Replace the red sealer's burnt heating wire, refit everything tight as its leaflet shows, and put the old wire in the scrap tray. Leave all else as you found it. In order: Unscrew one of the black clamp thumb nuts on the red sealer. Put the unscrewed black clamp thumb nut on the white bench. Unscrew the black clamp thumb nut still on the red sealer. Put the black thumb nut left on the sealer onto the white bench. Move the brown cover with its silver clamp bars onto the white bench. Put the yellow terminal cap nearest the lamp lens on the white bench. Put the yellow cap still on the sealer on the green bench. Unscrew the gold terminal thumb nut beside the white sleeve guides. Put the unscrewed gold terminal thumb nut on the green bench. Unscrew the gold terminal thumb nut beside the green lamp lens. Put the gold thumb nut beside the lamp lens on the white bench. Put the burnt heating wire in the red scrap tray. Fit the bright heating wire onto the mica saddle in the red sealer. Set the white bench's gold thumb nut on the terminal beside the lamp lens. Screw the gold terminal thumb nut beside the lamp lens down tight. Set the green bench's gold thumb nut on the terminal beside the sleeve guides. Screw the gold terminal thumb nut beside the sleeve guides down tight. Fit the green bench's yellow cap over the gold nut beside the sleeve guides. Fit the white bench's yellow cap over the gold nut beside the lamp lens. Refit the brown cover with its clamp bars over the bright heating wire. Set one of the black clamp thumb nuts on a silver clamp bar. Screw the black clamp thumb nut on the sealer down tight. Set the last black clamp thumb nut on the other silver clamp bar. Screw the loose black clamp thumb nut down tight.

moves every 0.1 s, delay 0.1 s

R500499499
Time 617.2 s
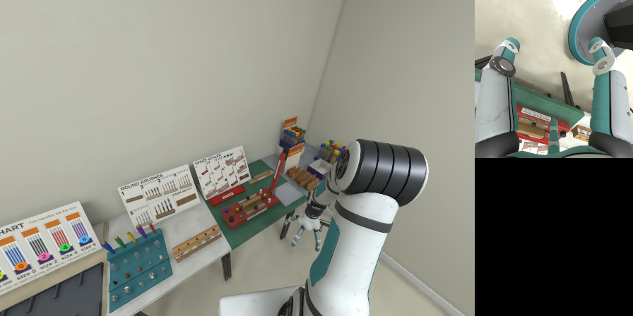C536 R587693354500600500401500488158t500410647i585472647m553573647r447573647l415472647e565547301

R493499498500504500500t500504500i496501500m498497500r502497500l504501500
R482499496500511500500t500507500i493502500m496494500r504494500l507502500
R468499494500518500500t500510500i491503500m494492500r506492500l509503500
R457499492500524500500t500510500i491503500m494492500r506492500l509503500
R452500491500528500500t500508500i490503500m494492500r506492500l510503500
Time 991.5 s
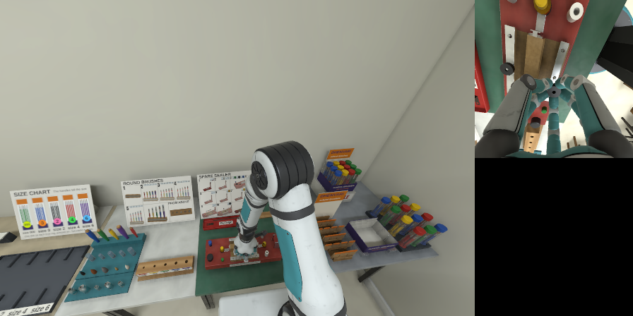C536 R514714337500600499449499414019t500483646i516495646m510514646r489514647l484495646e527553310

R501504500
hold
hold
R501502499
R501505499
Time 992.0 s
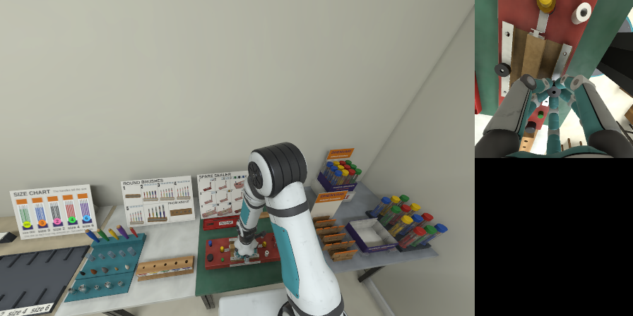C536 R515716337501600499452500412019t500483646i516495646m510514646r489514647l484495646e526556313

R501507500
R501507500
R501507499
R501506499
hold
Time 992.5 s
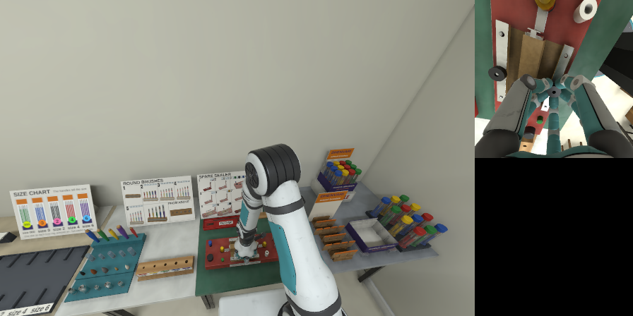C536 R515720337501600499452500412019t500483646i516495646m510514646r489514647l484495646e524558316

R501501500
hold
hold
Rt500506497i491504495m494491495r506492495l509502495
Rt500499500i499500500m500499500r500499500l499500500
Ri501500500m500501500r500501500
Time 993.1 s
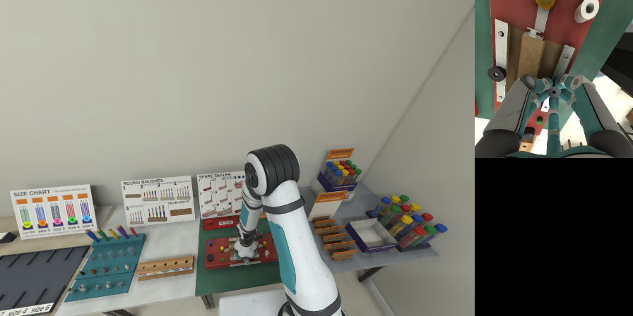C536 R515721337500600500452500412019t500483646i516494646m510514647r489515647l484496646e524559316

hold
Rt500500499i501500499m500501499r500500499l499499499
Rt500499499r499500499l498499499
Rt500497500i502500499m501502499r498502499l496498500
Ri502500500l496497501
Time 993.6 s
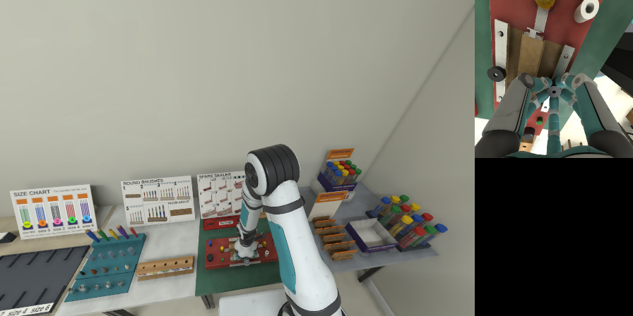C536 R515721337500600500452500412023t500481646i519493646m511516647r488516646l483497645e524559317

R501496500t500499500m501501500r499501500l496496501
R501488500
R500486500l497495501
R501492499l498498501
R501497499l500500501
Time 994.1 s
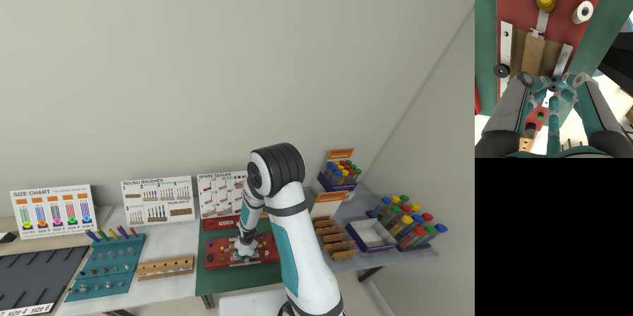C536 R515717337500600500452500412027t500479646i520493646m512517646r487518646l479493646e525556314

Rt500499500
hold
R501500499500497500500t500503500i497501500m499497500r502498500l503501499
R501500499500492500500t500506500i496502500m498496500r504495500l505502499
R501499499500488501500t500509500i496502500m497496500r506493500l505502500
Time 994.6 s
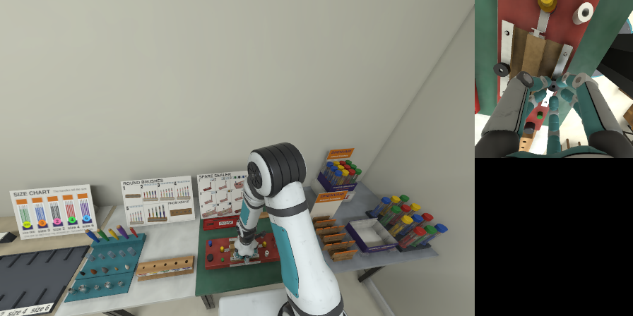C536 R515717337501600499455500411024t500480646i519494646m512516646r488517646l480494646e525556313

R501499499500487501500t500504500i495502500m497496500r503496500l504501500
R501499500500487500500t500504500i495501500m497496500r503496500l504501500
R501499500500487500500l505501500
R501499499500487500500t500502499i496501498m498497498r503496498l504501498
R501499499500488500500t500500501i499501500m499499500r501499500l501500500
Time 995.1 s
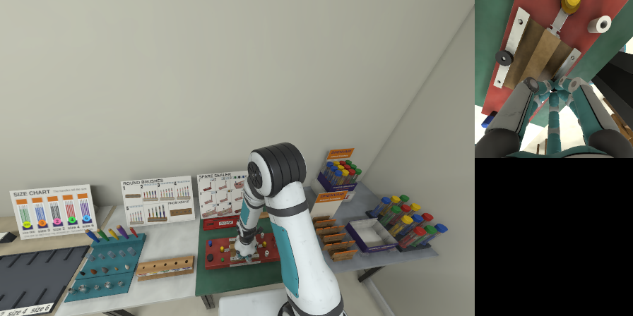C536 R515717337500600499477499403010t500488646i513496647m508511647r493510647l487495647e526556313

R501500499500488500500t500501500i498501499m499499499r501499499l501501499
R501500499500487500500t500502499i496501498m497497498r502497498l504502498
R501499499500487500500t500501500i499500500m499499500r500500501l502501500
R501499499500487500500t500499501r500500501
R501502499500490501500
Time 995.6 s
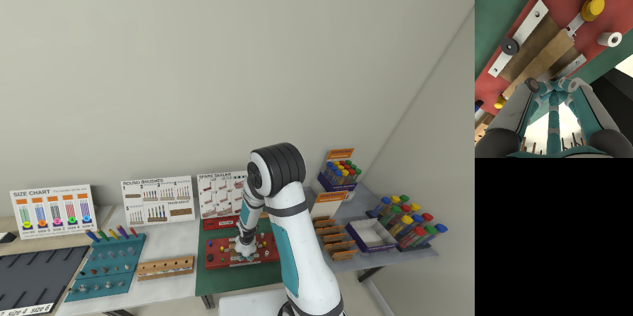C536 R515717337501600499501499400008t500488646i512496646m507510646r493510647l488496646e525556313

R501507499l501500500
R501508500501511500500
R501507500501534500500
R501507500500551500500l501500500
R501507500499556500500
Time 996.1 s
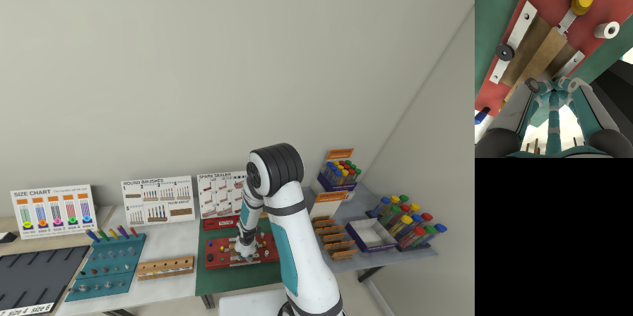C536 R514718338500600500476500403009t500488647i512496647m508510647r493510647l488496647e525557315

R501507500500557500500i499501500r499500500
R501507500500557500500l501500500
R501507499500557500500i498501500
R502506499500556500500m498500500l502500500
R501506499500555500500
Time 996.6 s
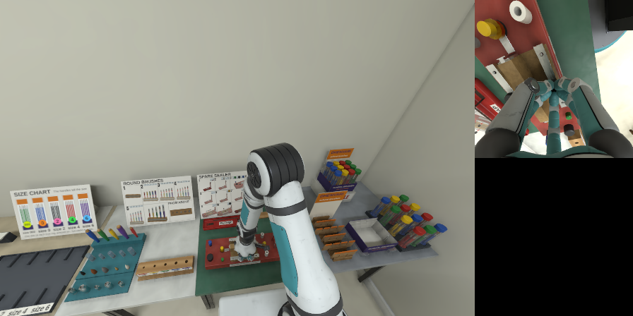C536 R514718338500600500404500471009t500488647i512496647m508510647r493510647l488496647e525557315

R501507500499554500500m498499500
R501507500499554500500
R501507499500554500500
R501507499500553500500
R502507499500552500500
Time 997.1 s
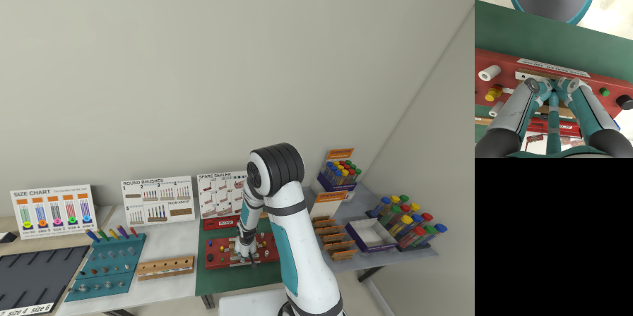C536 R514718338500600500423499564009t500487647i512496647m507510647r492510647l488496647e525557315

R502507499500552500500l503500500
R502507499500552500500i498502499
R501507499500552500500m499500499
R501507499500552501500l502500499
R501507499500552501500
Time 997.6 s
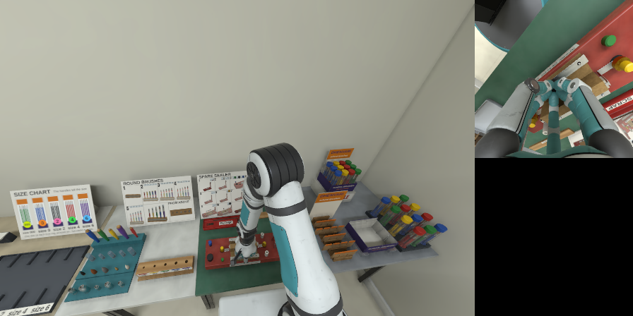C536 R514718338500600501507499600009t500488647i511496647m507510647r492510647l489497647e525557314

R501507499500552500500
R500506499500552500500
R501506499500552500500i499501500l502499500
R501506500500552500500m500499500l502498500
R501506499500552500500
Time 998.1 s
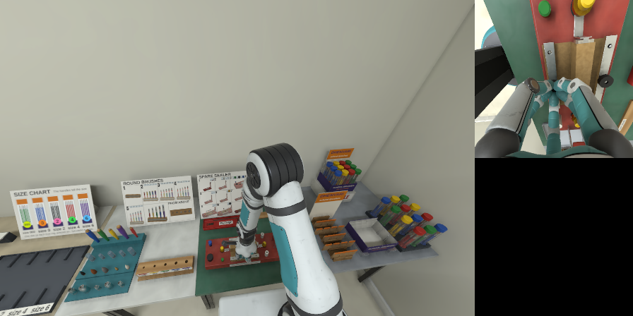C536 R514718337500600501585499552009t500488647i511497646m507510646r492511647l489497646e525557315

R501506499500552500500i500501500
R501506499500552500500m500499501
R501506499500552500500l501497501
R501506499500553500500i500501501
R501506500500554500500m501500501
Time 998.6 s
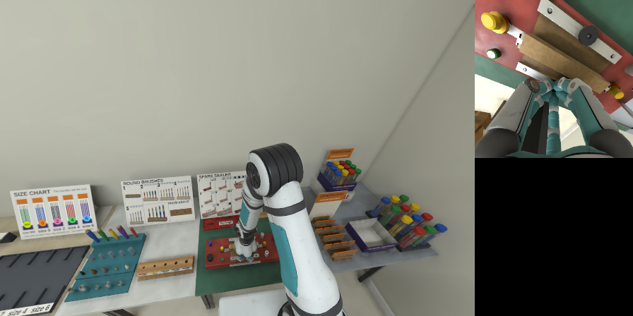C536 R514718337501600500592499461009t500487647i511496646m507509646r492511647l489497646e524557315

R501506500500542500500
R501506500500521500500t500501499
hold
Ri501501500
Rl500497501
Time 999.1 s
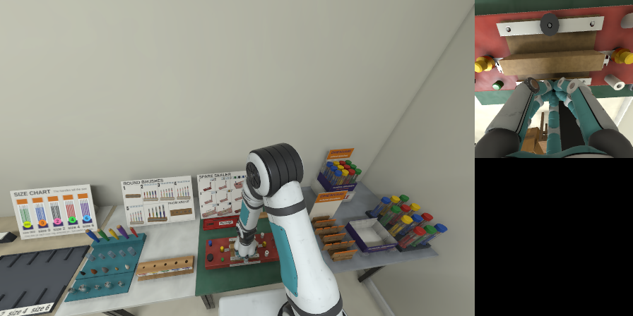C536 R514718337501600500564500423009t500487647i511496647m507509647r492511647l489497646e525557315

R501504499
R501498500l500496501
R501496500500489500500i501500500
R501497499500468500500l500499500
R501498499500453500500i499500500l500501500
R501499499500449500500
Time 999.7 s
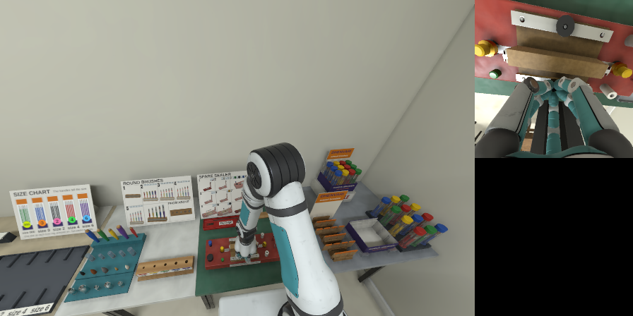C536 R515717337501600500584499446010t500487647i512496647m508510647r492510647l489495647e525556313

R501499499500449501500m499500499l500501499
R501499499500449501500
R501499500500449500500
R501500500500449500500
R501500499500449500500
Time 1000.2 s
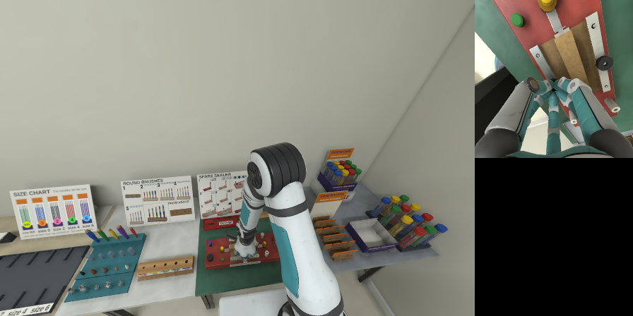C536 R514717337501600501593499538010t500487647i512496647m507510647r492510647l488496647e525556313

R501499499500449500500
R501499499500449500500
R501500499500449500500
R501500499500449500500
R501499500500449500500
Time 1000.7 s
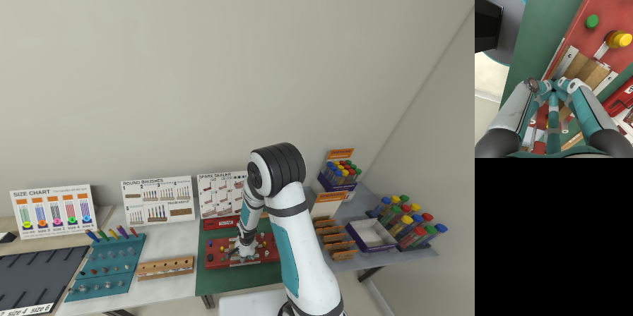C536 R515717337500600501523499597010t500487647i512496647m507510647r492510647l488496646e525556313

R501499500500449500500
R501499499500449500500
R501500499500449500500
R501500499499449500500
R501499500499449500500
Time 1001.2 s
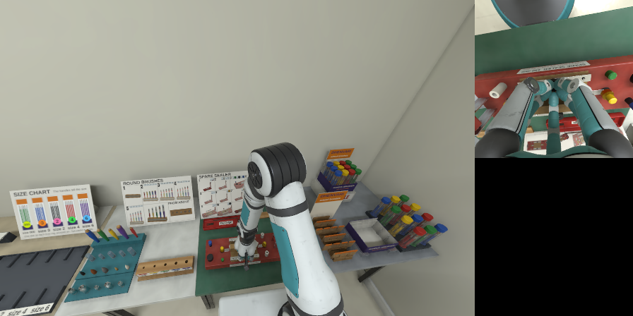C536 R515717337500600500435500576010t500487647i512496647m507510647r492510647l488496646e526556313

R501499500500448500500
R501499499500447501500
R501500499500447500500
R501500499500446500500
R501500499500445500500
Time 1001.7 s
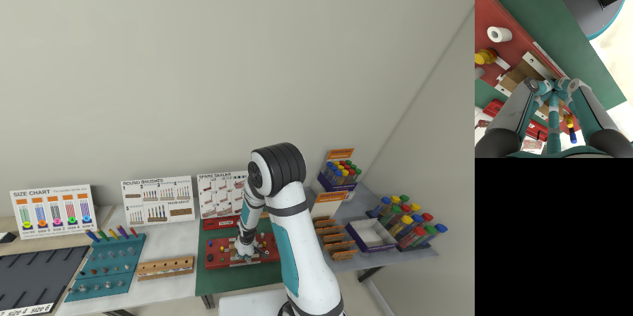C536 R514717337500600499401500488010t500487647i512496647m507510647r492510647l488496647e526556313

R501499499500445501500
R501499499500445501500
R501499499500444500500
R501499499501444500500
R501499499501444500500
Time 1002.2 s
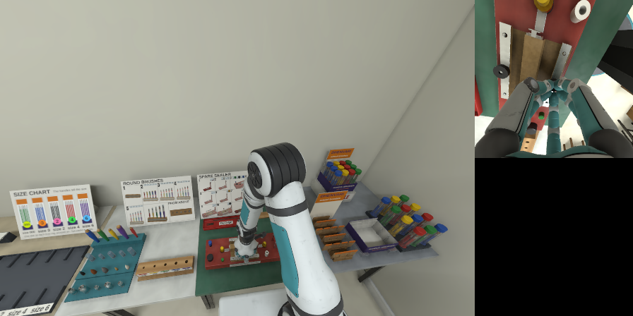C536 R514717337500600499459499409010t500487647i512496647m507510647r492510647l488496647e525556313

R501502499500457500500
R501508500500479500500
R501509500500507500500
R501506499500534500500r501499499
R501506499500551501500
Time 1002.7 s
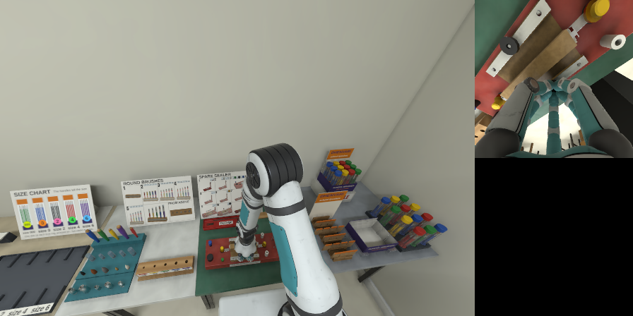C536 R514718338501600500495500400010t500487647i511496646m507510646r492511647l488497646e524557315

R501506499500556501500l500499501
R501506499500557500500i501500501m501499501
R501506499500558500500
R501506499500557500500
R501506500500556500500
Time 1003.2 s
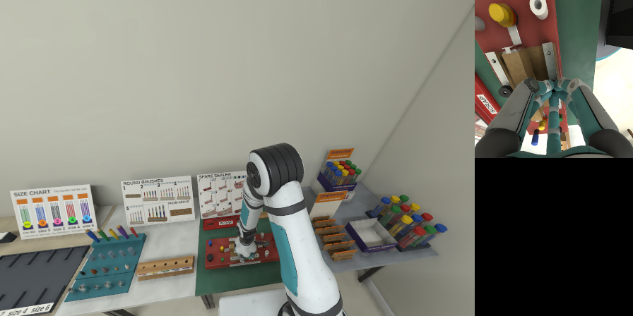C536 R514718337500600500412500452009t500487647i511496646m507510646r492511647l489496646e525557315

R501506500500555500500i502501501
R501506499500555500500
R501506499500555500500
R502506499500554500500
R502506499500553500500
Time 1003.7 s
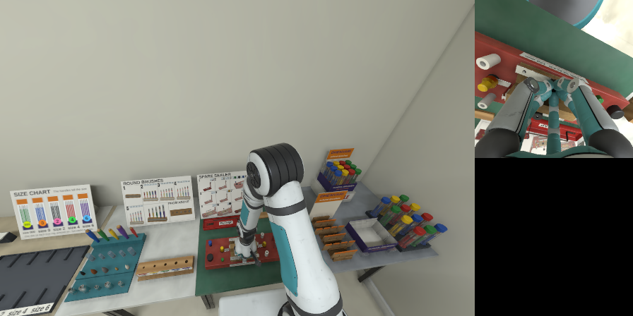C536 R514718338500600500412500548009t500487647i511495646m507509646r492511647l489496646e525557315

R502506499500552500500i502502501m501501501
R501506499500552500500
R501506499500553500500
R501506499500553500500
R501506499500552500500
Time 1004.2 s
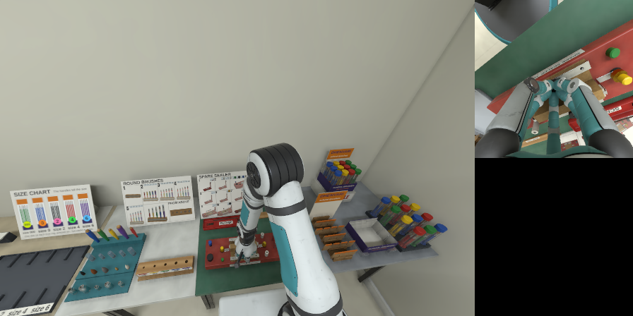C536 R514718338500600501488499599009t500487647i511496646m507509646r492511647l489496646e525557315

R501506499500552501500l499499501
R501506499500552501500i503502501
R501506499500552500500i503502501
R501506499500553500500
R501506499500553500500
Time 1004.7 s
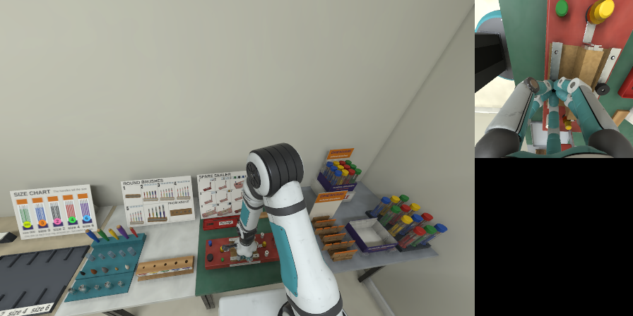C536 R514718338500600501573499568009t500487647i511496646m507510646r492511647l489497646e525557315

R501506499500552500500l499499502
R501506499500552500500
R501506499500552501500m501501501
R501506500500552501500i502502501
R501506500500553500500i502502501l498498502
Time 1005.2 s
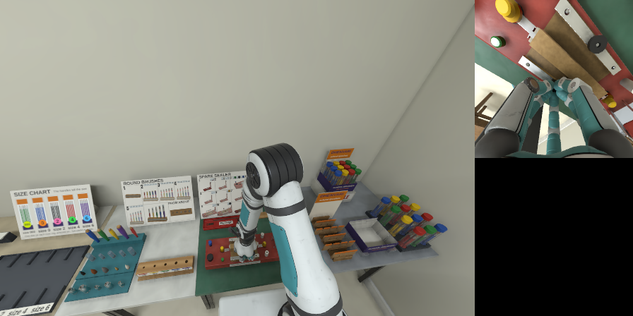C536 R514718337500600501598500480010t500487647i512496647m508510647r492511647l490497647e525557315

R501507500500554500500l497498502
R501507500500543500500
R501506500500522500500
hold
hold
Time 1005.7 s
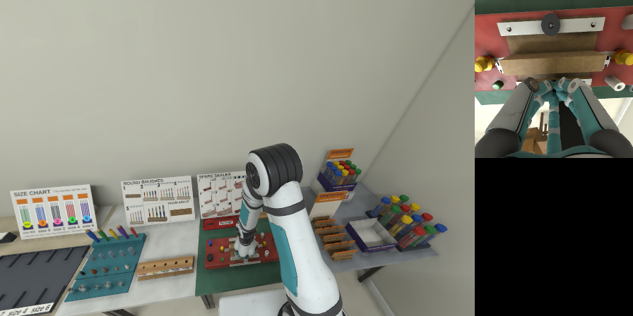C536 R514718338501600500564500423010t500487647i512497647m507510647r492511647l489497647e524557315

R501501499l496497502
R501497499500497500500
R502496499500479500500i501500500m500499500l497498501
R502497499500459500500i499499499m499499499l500500499
R501499499500450500500i498499499l502501499
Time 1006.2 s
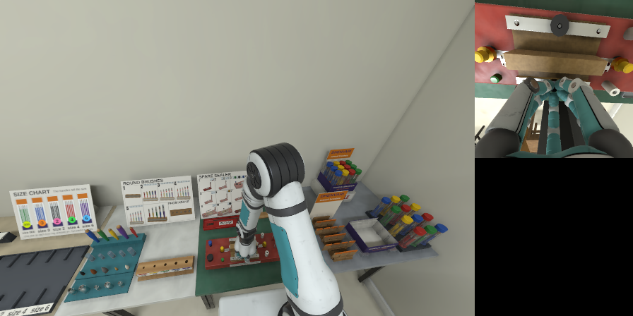C536 R515717337501600500579499439010t500488647i513497647m508511647r492510647l486495648e525556313

R500499499500449500500l502501499
R501499499500449500500
R501499500500449500500
R501500500499449500500
R501500499499449500500
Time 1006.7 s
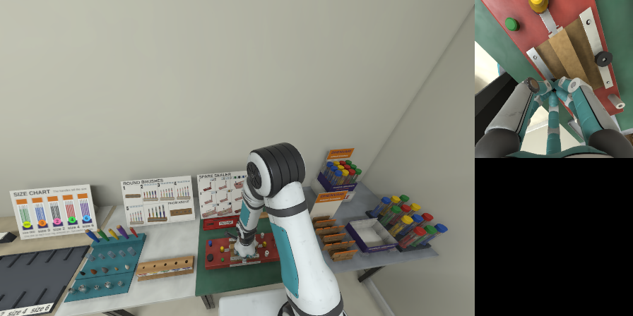C536 R514717337501600501596499529009t500488646i512496647m507510647r492510647l487496647e525556313

R501500499500449501500
R501499499500449501500
R501499499500449500500
R501499500500449500500
R501500500500449500500
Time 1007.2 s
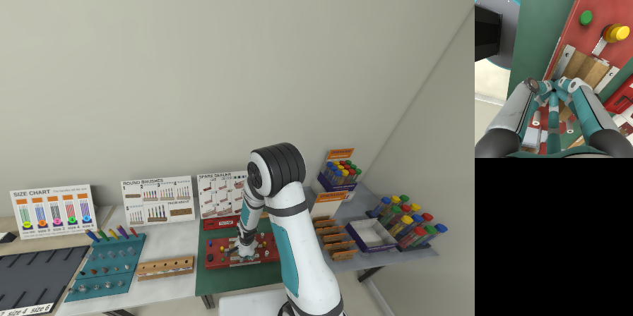C536 R514717337500600500532500595009t500488646i512496647m507510647r492510647l487496647e525556313

R501500499500449500500
R501499499500449500500
R501499499500449500500
R501499499500449500500
R501500499500449500500
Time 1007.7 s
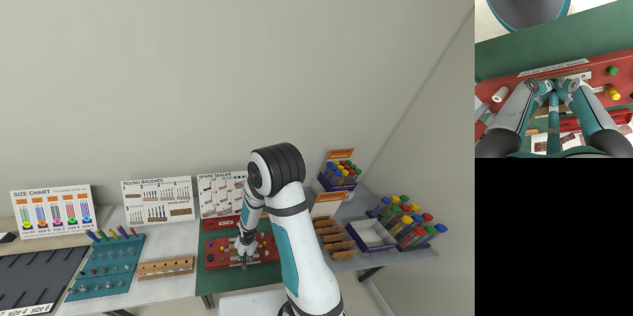C536 R514717337500600500442500581009t500488646i512496647m507510647r492510647l487496647e525556313

R501500500500449500500
R501499500500448500500
R501499499500447500500
R501499499500447500500
R501500499500446500500
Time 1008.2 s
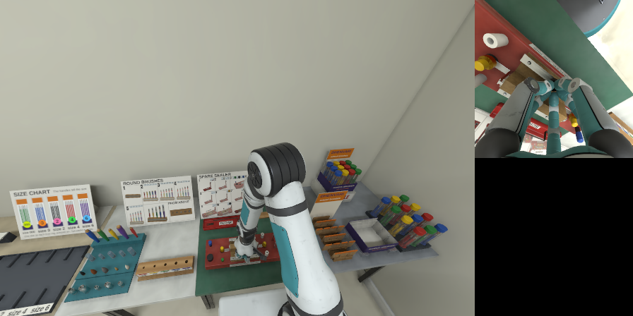C536 R514717337500600500400500498009t500488646i512496647m507510647r492510647l487496647e525556313

R501500499500445500500
R501499499500444500500
R501499499500444500500
R501499499500445501500
R501499499500445501500
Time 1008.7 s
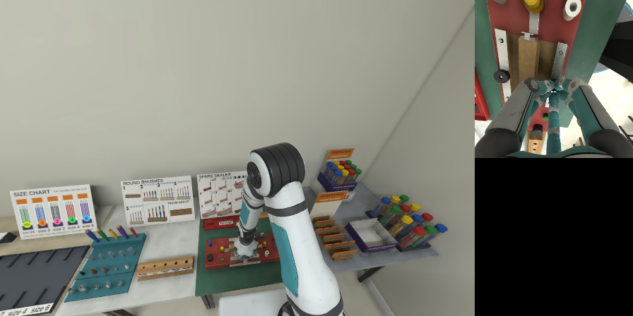C536 R514717337501600499450500413009t500488646i512496647m507510647r492510647l487496647e525556313

R501500500500448500500
R501505500500467500500
R501509499500492500500
R501507499500521500500
R501506499500544500500
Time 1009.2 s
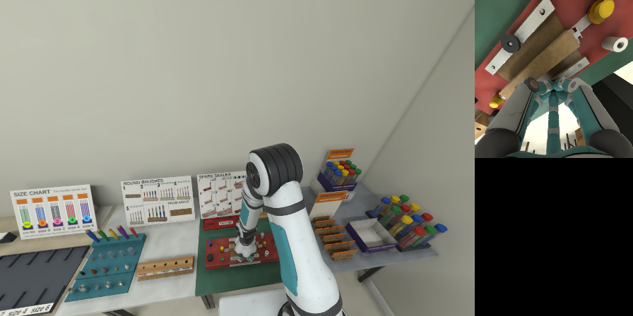C536 R514719337501600499502499400008t500488646i512496646m507510646r492510646l487496647e525557315

R501506499500555500500r501500501l502501499
R501506499500557500500
R501506499500557500500i500501501l503501499
R501506499500557500500l502501499
R502506499500557500500
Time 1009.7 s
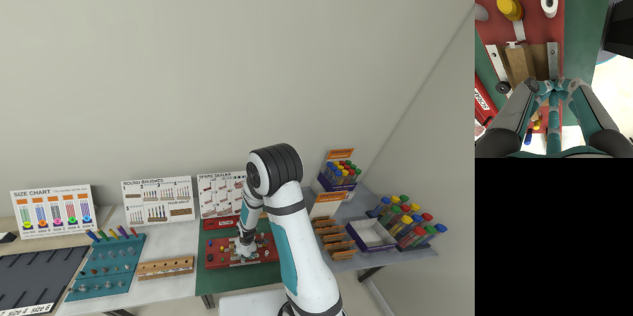C536 R514719337500600499418499443008t500488647i512495646m507509646r493509646l487496647e525557315

R502506499500556500500r501501501
R501506499500555500500
R501506499500555500500i500502501
R501506499500554500500
R501506499500553500500
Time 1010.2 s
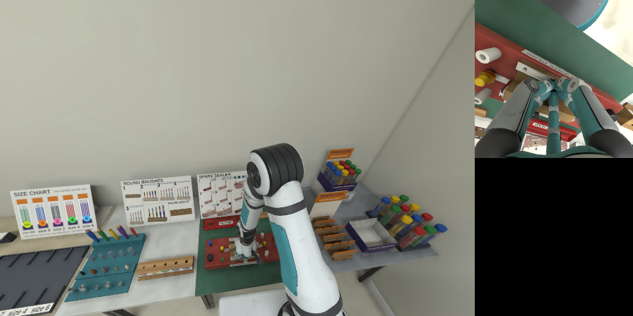C536 R514719338499600500408499539008t500488647i511495647m507510646r493509647l487496647e525557315

R501506499500553500500
R501506499500553500500
R501507499500552500500i500503501r501502501l503501498
R501507499499552500500
R501507499499552500500l504502498
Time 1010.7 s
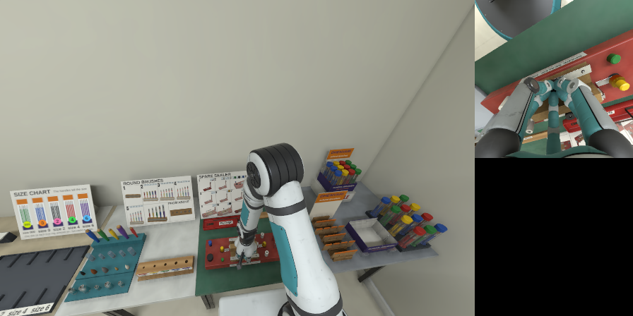C536 R514719338499600501478499598009t500488647i511496647m507510647r492509647l487496647e525557315

R501507499500553500500
R501507499500553500500i501503500r502502501l505502498
R501507499500552500500
R501507499500552500500i502502500r502501500l505501497
R501507500500552500500l505501497
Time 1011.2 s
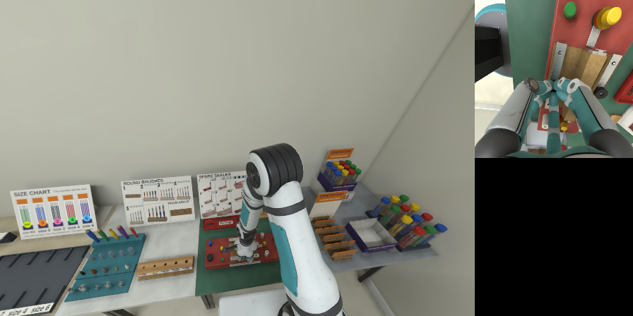C536 R514719337500600501567499575009t500488647i511496647m507510647r493510647l487496647e525557315

R501507500499553500500l505501497
R501506500499553501500l506502497
R501506499500552501500
R501506499500552500500m499499500
R501506500500553500500
